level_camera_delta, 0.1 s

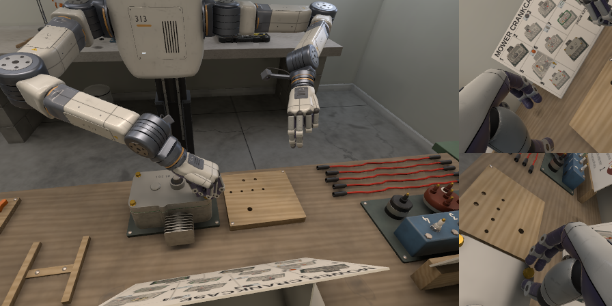R -50 485 426, 3 100 1, 100 -3 2, 18, tips 15 30 124, 24 63 125, 6 63 125, -10 40 66, -21 39 59. L 196 387 539, 15 94 -30, 29 25 92, 50, tips 15 -15 124, 24 -79 126, 6 -79 125, -10 -40 66, -21 -39 60. Base. Camera 604, 2 63 77, 100 -3 0

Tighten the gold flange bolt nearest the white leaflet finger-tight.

R501500499500459500499t500500500i500500500m500500500r500500500l500500500 L500501500500500500501t500500500i500500500m500499500r500500499l500500500 B500500500
